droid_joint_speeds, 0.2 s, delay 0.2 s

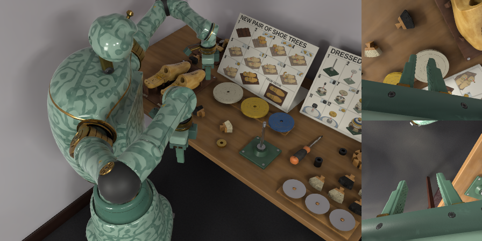R joints 143 49 -106 129 -90 105 -133, 338 -186 1120, -1 0 -100, 7 100 0, 53. L joints 129 74 -114 128 135 -109 92, 376 322 1020, 0 0 -100, -8 100 0, 20. Torso joints 299. Base. Camera 477 -903 1982, -13 70 -71, 99 13 -6

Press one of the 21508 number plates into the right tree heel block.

[0.00, 0.00, 0.00, 0.00, 0.00, 0.00, 0.00, 0.52, -0.13, 0.11, 0.10, -0.17, -0.03, 0.02, -0.76, 0.82, 0.000, 0.000, 0.000, 0.00]
